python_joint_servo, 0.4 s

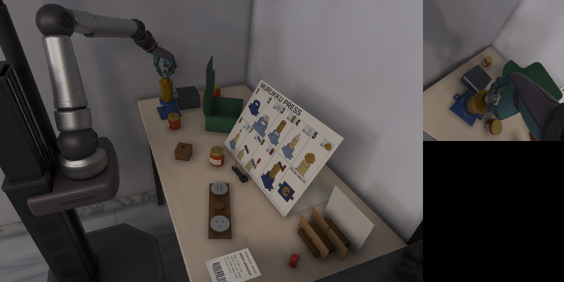R joints -83 22 -36 88 -14 46 50, 422 405 207, -2 1 -100, 99 16 -2, 21, tips 15 28 124, 24 65 125, 6 65 125, -10 43 56, -22 42 51. Torso joints 555. Base. Camera 213 -826 731, 27 76 -59, 94 -33 1
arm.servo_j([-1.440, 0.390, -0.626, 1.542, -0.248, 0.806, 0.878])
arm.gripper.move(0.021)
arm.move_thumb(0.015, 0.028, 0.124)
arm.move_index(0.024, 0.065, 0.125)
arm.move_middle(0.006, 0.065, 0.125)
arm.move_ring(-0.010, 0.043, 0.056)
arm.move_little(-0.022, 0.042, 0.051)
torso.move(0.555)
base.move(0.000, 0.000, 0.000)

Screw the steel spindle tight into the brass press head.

arm.servo_j([-1.469, 0.745, -0.802, 1.108, -0.129, 1.520, 1.665])
arm.gripper.move(0.006)
arm.move_thumb(0.016, 0.047, 0.118)
arm.move_index(0.022, 0.056, 0.122)
arm.move_middle(0.006, 0.056, 0.121)
arm.move_ring(-0.011, 0.043, 0.056)
